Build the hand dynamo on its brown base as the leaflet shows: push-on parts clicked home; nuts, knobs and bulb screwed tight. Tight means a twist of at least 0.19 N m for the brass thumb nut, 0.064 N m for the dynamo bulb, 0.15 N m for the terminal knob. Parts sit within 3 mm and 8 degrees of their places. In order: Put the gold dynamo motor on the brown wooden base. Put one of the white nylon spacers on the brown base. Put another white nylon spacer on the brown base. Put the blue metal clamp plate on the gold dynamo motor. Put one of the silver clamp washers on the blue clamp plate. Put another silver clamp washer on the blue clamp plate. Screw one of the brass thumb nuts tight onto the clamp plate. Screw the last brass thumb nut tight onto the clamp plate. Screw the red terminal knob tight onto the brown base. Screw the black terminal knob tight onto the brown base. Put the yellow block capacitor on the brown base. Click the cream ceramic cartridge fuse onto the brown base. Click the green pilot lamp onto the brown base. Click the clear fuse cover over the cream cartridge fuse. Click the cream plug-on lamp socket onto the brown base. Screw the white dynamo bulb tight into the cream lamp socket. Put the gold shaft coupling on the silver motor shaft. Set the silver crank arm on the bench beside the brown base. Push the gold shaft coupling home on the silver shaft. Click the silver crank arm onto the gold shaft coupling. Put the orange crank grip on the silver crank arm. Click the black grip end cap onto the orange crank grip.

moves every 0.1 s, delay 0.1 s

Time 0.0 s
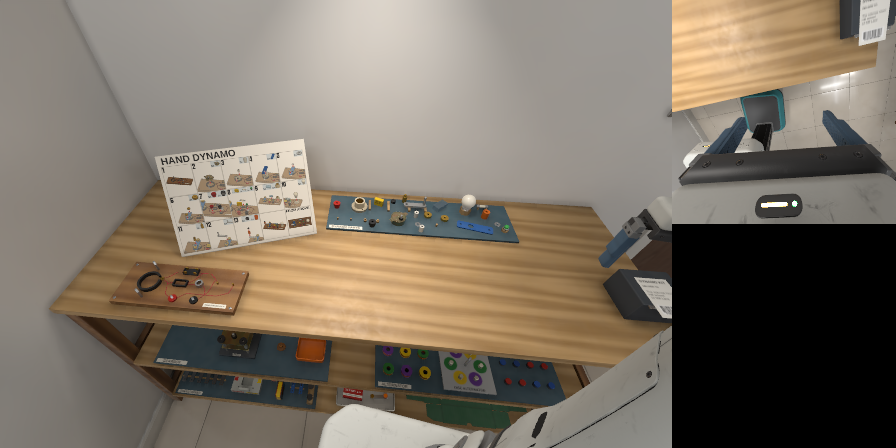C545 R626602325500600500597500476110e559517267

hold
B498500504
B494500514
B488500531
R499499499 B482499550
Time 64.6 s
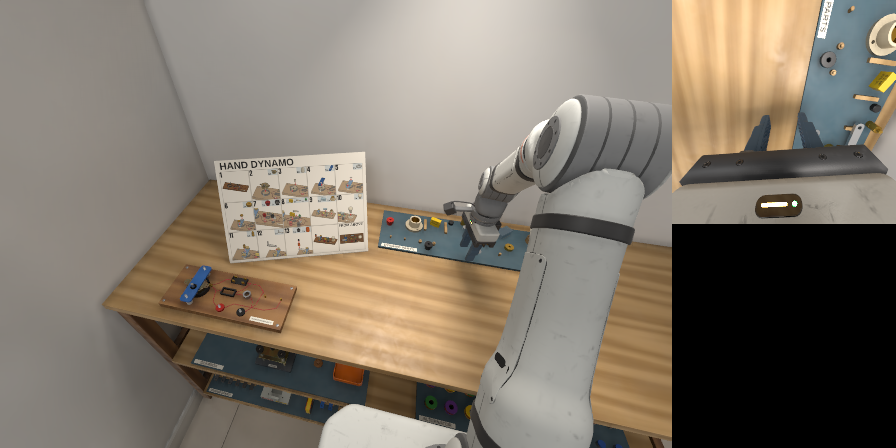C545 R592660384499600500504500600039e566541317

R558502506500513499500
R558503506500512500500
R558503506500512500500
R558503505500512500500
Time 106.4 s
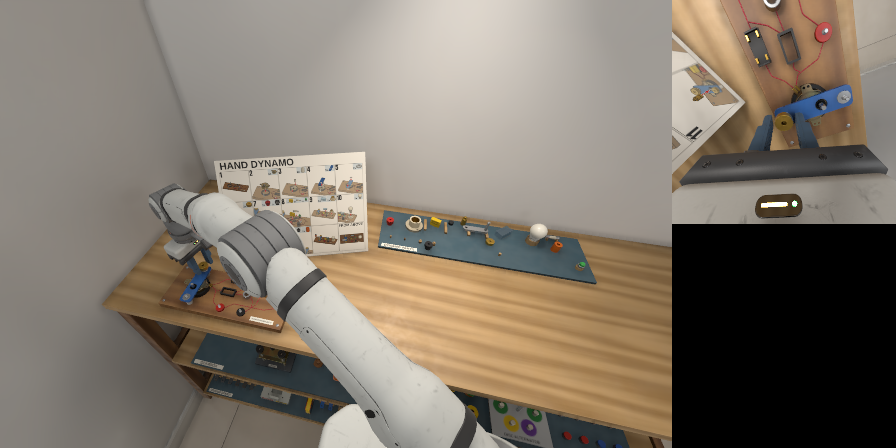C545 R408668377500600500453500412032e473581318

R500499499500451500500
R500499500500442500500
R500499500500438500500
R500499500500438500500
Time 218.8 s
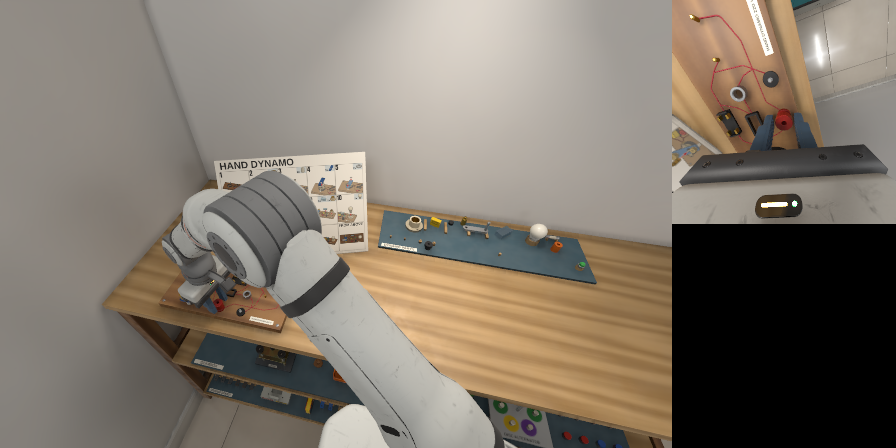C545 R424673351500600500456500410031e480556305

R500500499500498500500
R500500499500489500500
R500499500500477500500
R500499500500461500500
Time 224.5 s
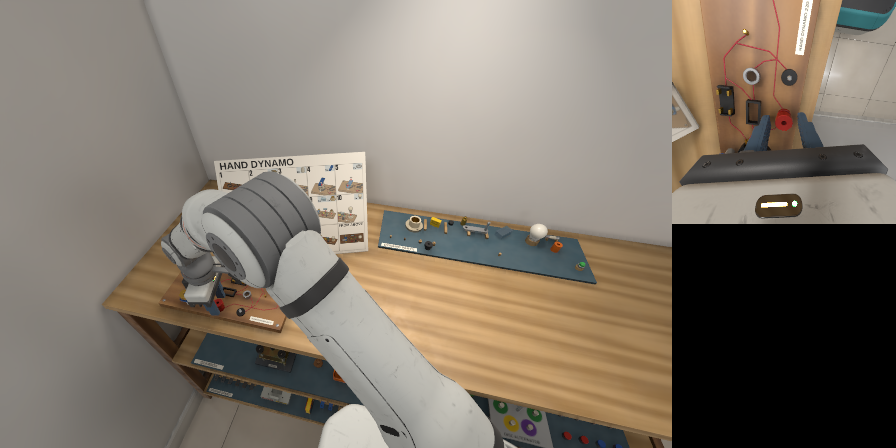C545 R424673351501600500498500400039e480557305

R500498500
R500491500
R502481500500499500500
R510470503500497500500
R521464507500494500500
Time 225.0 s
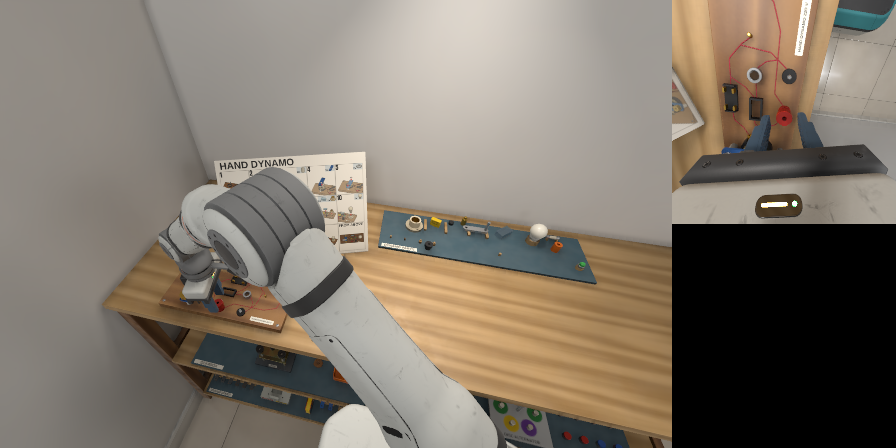C545 R425668351501600501499501400039e481555304

R535469513500491500500
R546480517500488500500
R552491519500486500500
R554495520500485500500
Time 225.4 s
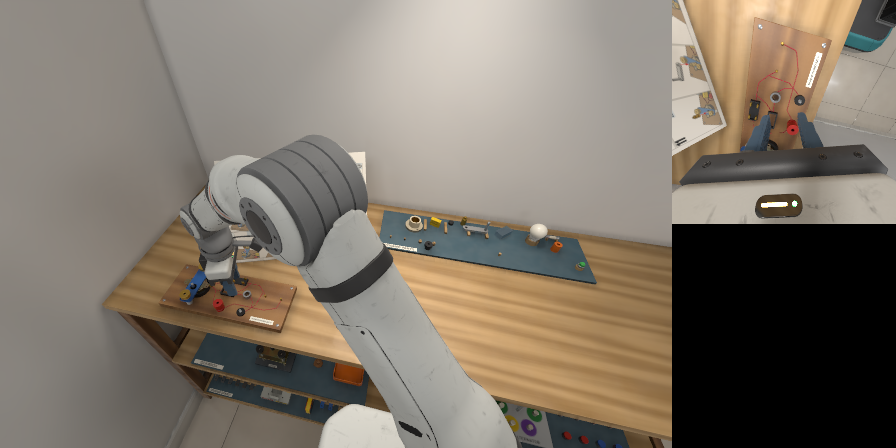C545 R439657357500600501512501401039e491545303

R555497519499485500500
R555499519499485499500
R554500520500485499500
R553500520500485500500
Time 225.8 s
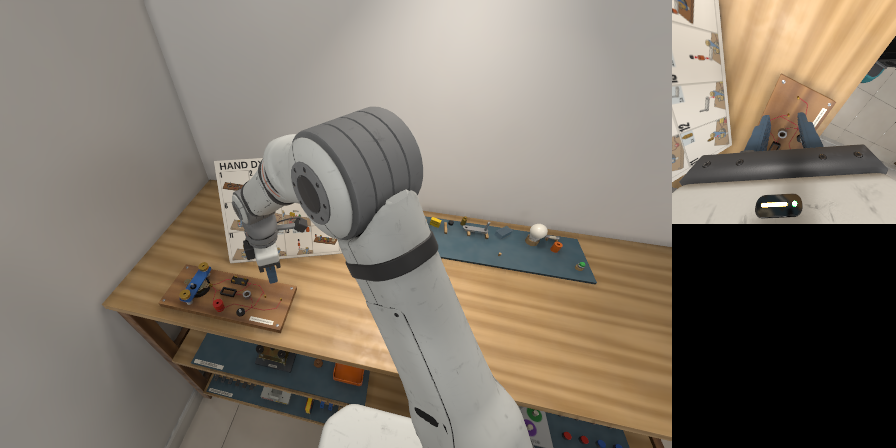C545 R462656364500600500533500406039e503540306

R554500519500485500500
R554501519500485500500
R554502520500485499500
R554502520500485499500
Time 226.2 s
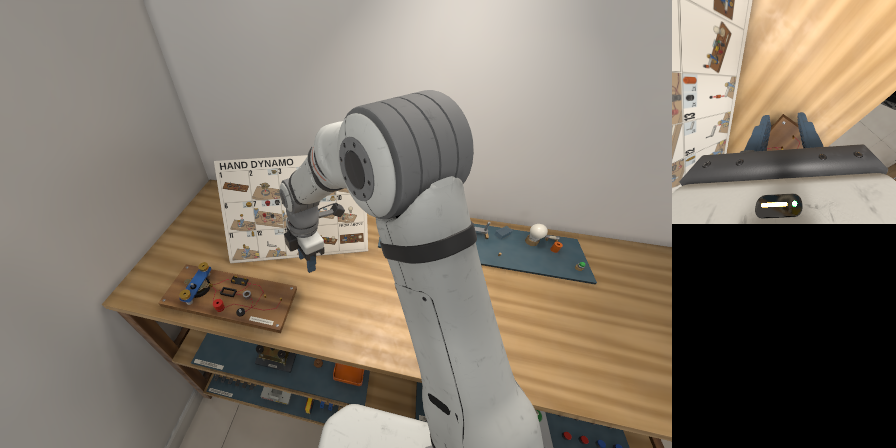C545 R483657372499600500552500415039e514537310

R554502520500485499500
R554502519500485500500
R554502519500485500500
R554502519500485500500
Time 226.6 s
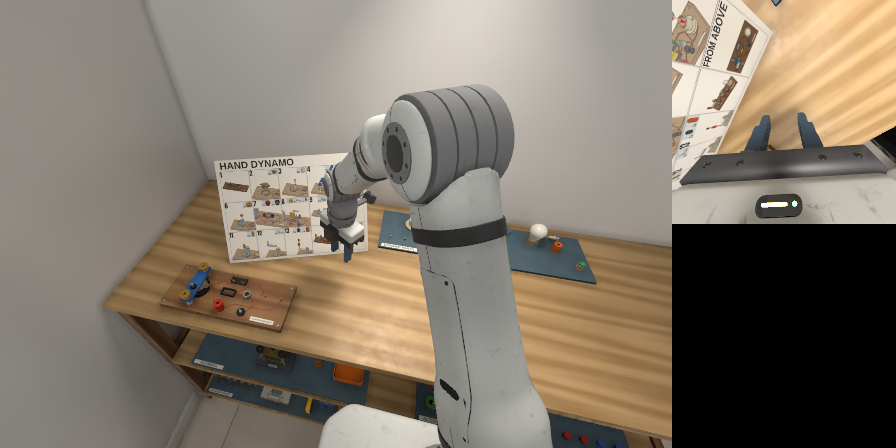C545 R505658380500600500569500428039e524537314

R554502520501485499500
R554503520501485499500
R554503520500485500500
R554503519500485500500
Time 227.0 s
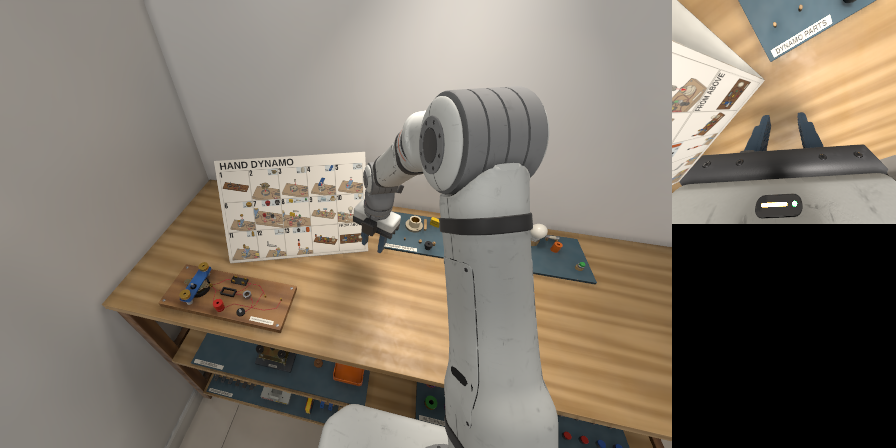C545 R527659388500600500583500444039e534539318

R554504519500485500500
R554504519500485499500
R554506519500485499500
R553507519500485499500
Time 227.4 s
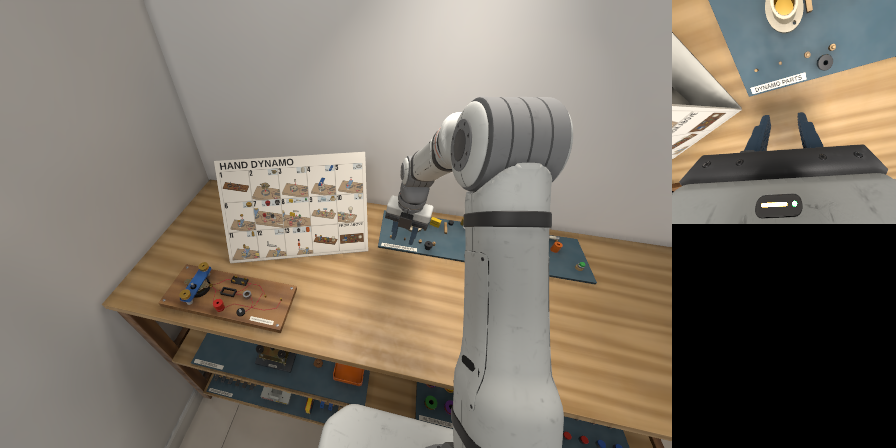C545 R549660396500600500593500462039e545543323

R549511517500486500500
R542514515500488500500
R528516511501492500500
R515515506501496499500
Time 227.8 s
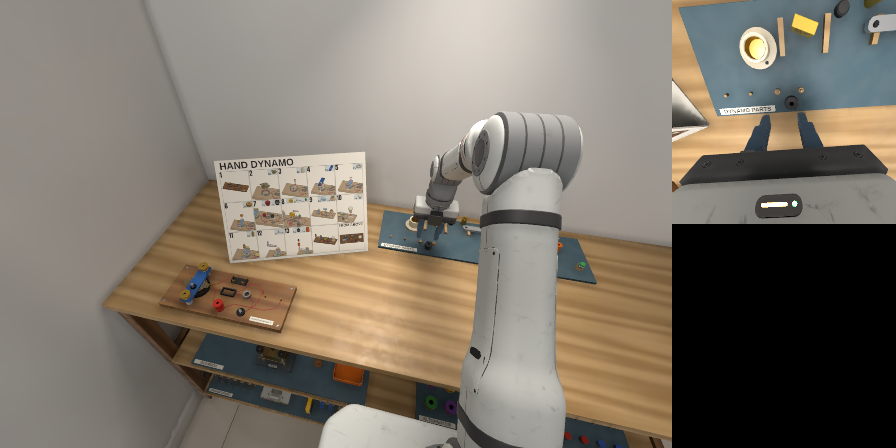C545 R568665403500600500598500480039e555550329

R505510502
hold
R500500500500500500500
hold
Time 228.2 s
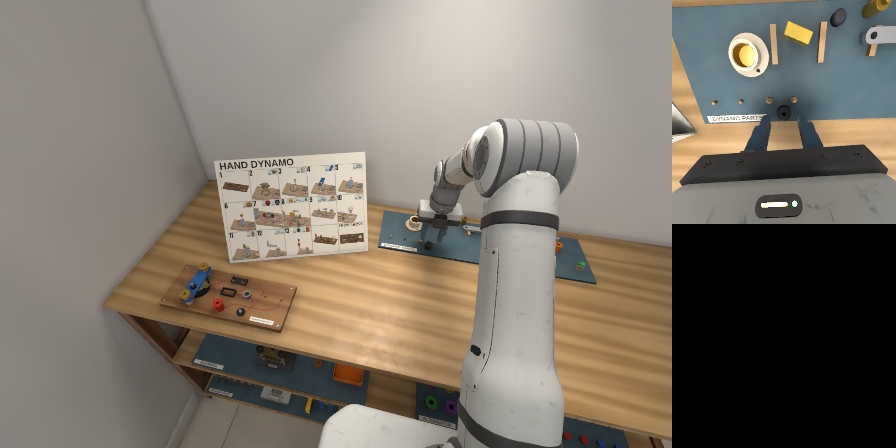C545 R571669404500600500598500482039e557553332

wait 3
R500504499
R500509499
R500514499
R500515500
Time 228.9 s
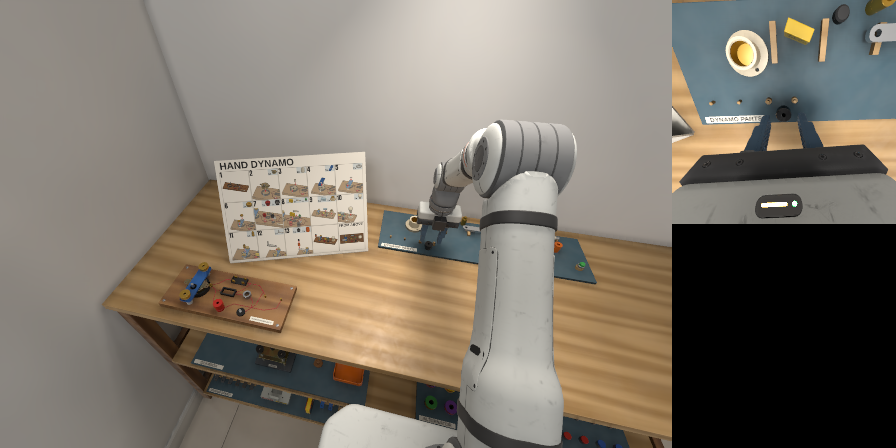C545 R571671403500600500598500482039e557554332

R500514500
R500511500
R500506500
hold
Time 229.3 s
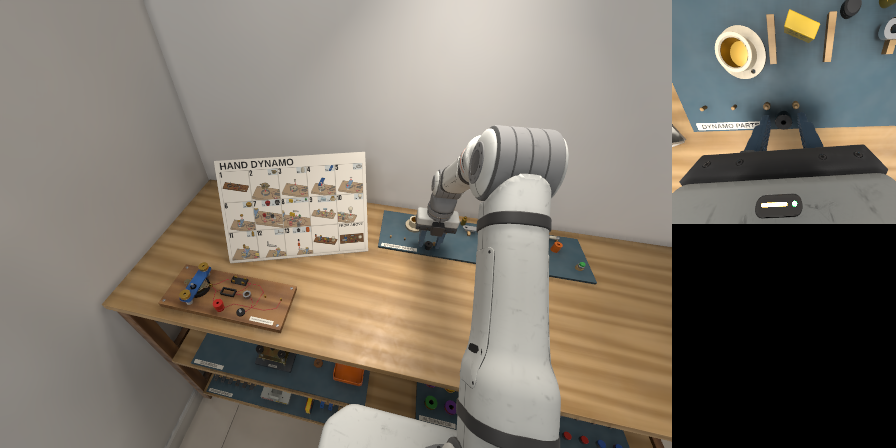C545 R571676403500600500598500482039e558557334

hold
hold
R500500500500500500461
hold
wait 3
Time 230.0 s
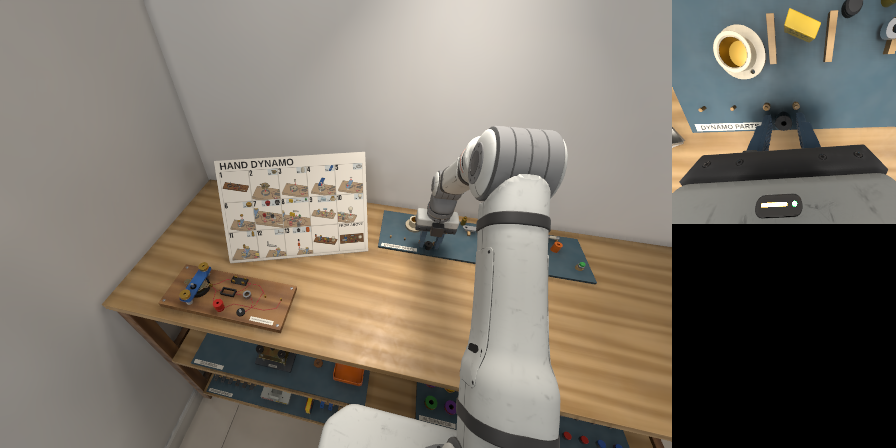C545 R571677403500600500598500482030e558557335

hold
hold
hold
R499495499500499500500
R497487499500498500500
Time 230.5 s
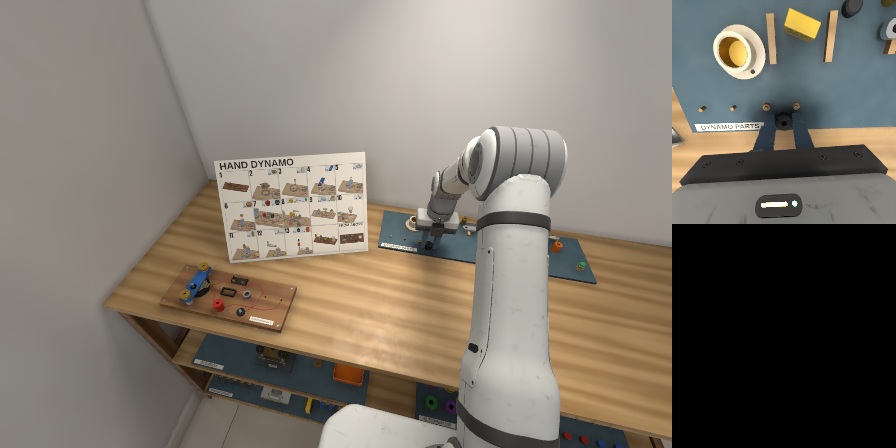C545 R571676403500600500598500482023e558557335

R491480496500493500500
R482478492500485500500
R471481487500477500500
R464485485500471500500
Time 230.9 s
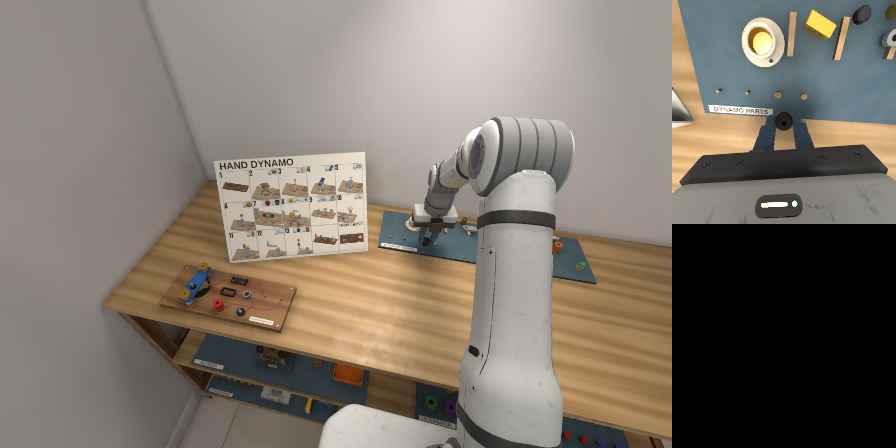C545 R566669401500600500600500497023e555553331

R459489483500467500500
R458493482500466500500
R458495482500466501500
R459495482500466501500
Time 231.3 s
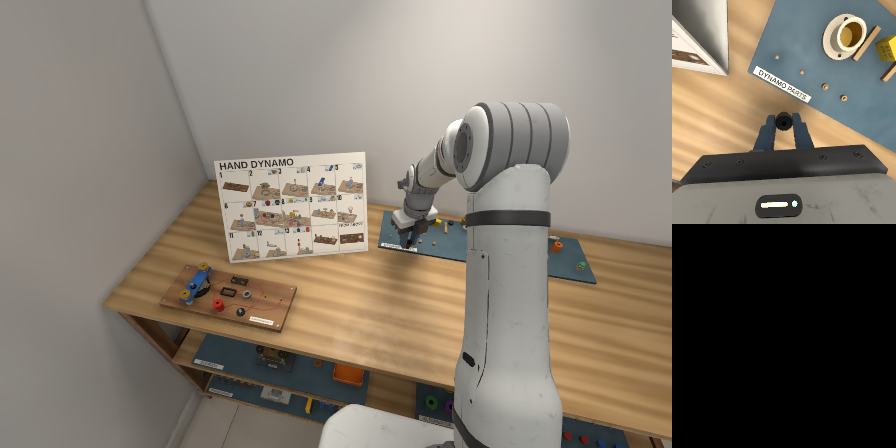C545 R549665394501600501591499541023e547545326

R459495483500465500500
R458496482499465500500
R458497482499466500500
R459497482500466500500
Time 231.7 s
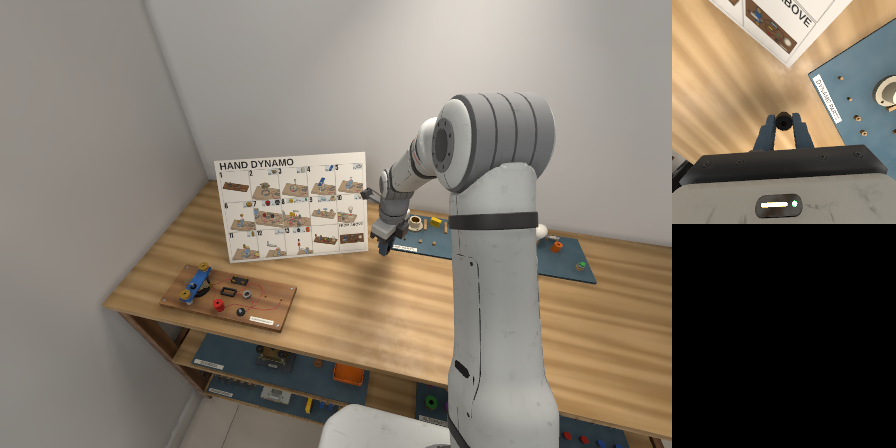C545 R532663387500600500561500579023e539541321

R459497482500466500500
R458497482500466501500
R458498482500466501500
R458497482500466501500
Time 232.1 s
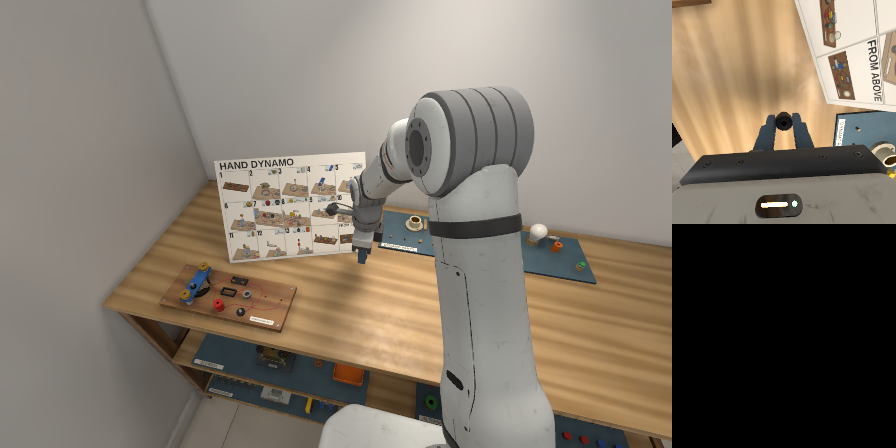C545 R515663380500600500517500598023e530538317

R458497482500466500500
R458498482500466500500
R459498483500465500500
R459498483500465500500
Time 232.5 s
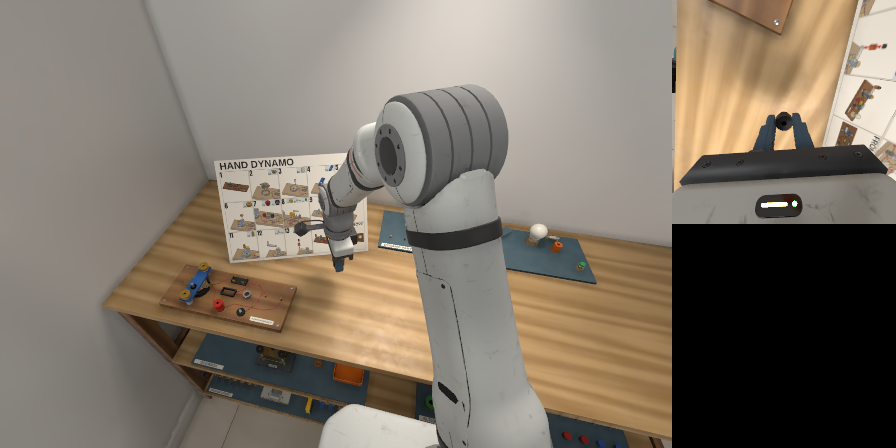C545 R498662373500600501469500595023e522537313

R459498482500466500500
R458498482500466500500
R458498482500466501500
R458498482499466501500
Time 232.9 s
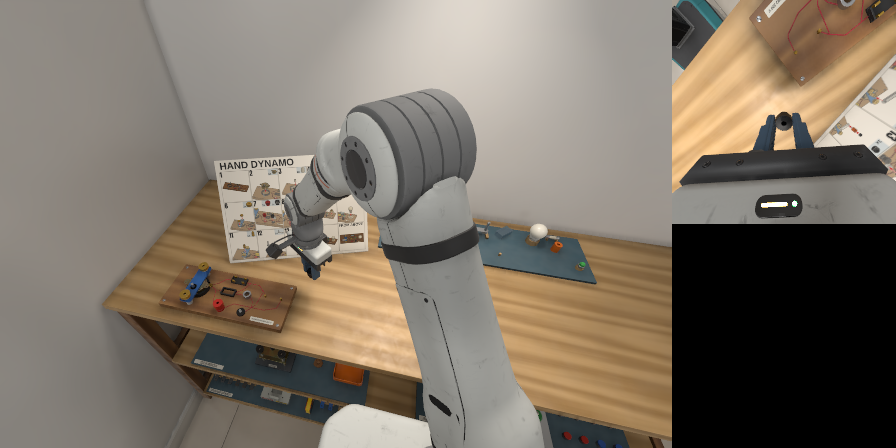C545 R481661366500600501428500570023e514537309

R459499482499466500500
R458499483500466500500
R458500482500466501500
R459500482500466501500
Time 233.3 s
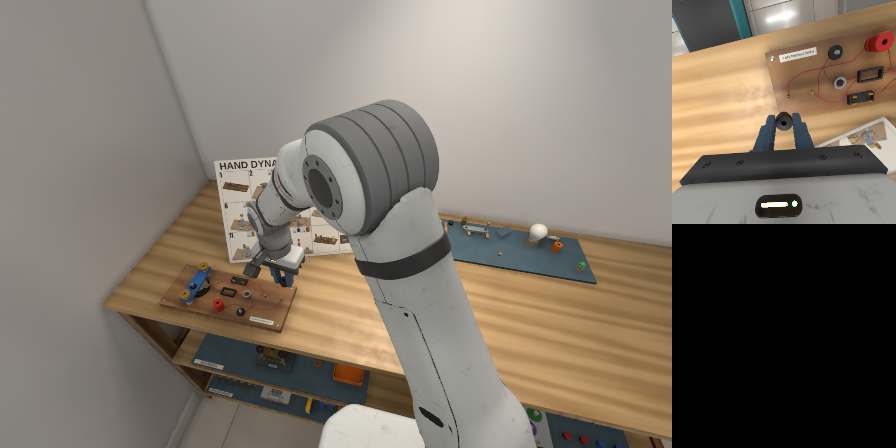C545 R464661359500600500404500528023e506538305

R459501482500466500500
R459503482500466500500
R461507483500468500500
R465511486500472501500
